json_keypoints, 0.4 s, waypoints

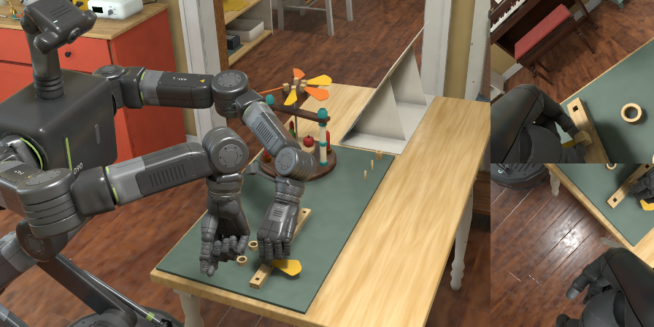R 546 -281 216, -2 -76 -65, -2 65 -76, 10, tips 15 29 124, 15 64 125, 6 43 74, -10 40 66, -21 39 59. L 569 -32 41, -3 -4 -100, 10 99 -4, 0, tips 15 -38 124, 16 -59 125, 7 -43 71, -10 -40 63, -21 -39 57. Base. Camera 982 -1043 955, -35 78 -52, 93 36 -8
{"right": {"points": [548.5, -189.7, 294.1, 546.6, -290.7, 227.6, 545.9, -271.5, 205.0], "thumb": [14.7, 28.9, 124.0], "index": [15.3, 63.9, 125.3], "middle": [6.3, 43.2, 73.9], "ring": [-10.1, 40.5, 66.3], "little": [-21.1, 39.4, 59.2]}, "left": {"points": [573.2, -27.8, 161.1, 570.2, -22.2, 40.9, 568.2, -42.1, 41.7], "thumb": [15.1, -37.5, 124.1], "index": [16.3, -59.0, 125.2], "middle": [6.6, -43.5, 71.3], "ring": [-9.5, -40.1, 63.1], "little": [-20.8, -38.9, 56.8]}, "base": [0.0, 0.0, 0.000]}

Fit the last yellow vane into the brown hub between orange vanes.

{"right": {"points": [548.3, -189.5, 294.1, 546.4, -290.7, 227.8, 545.7, -271.4, 205.2], "thumb": [14.6, 28.8, 124.0], "index": [14.5, 64.1, 125.4], "middle": [6.2, 43.1, 73.8], "ring": [-10.2, 40.5, 66.4], "little": [-20.7, 39.5, 59.1]}, "left": {"points": [573.0, -27.4, 188.7, 569.9, -21.9, 68.4, 568.0, -41.8, 69.2], "thumb": [16.7, -51.8, 118.8], "index": [18.6, -45.3, 119.9], "middle": [6.6, -43.6, 66.3], "ring": [-9.5, -40.2, 58.1], "little": [-20.7, -39.7, 53.0]}, "base": [0.0, 0.1, 0.000]}
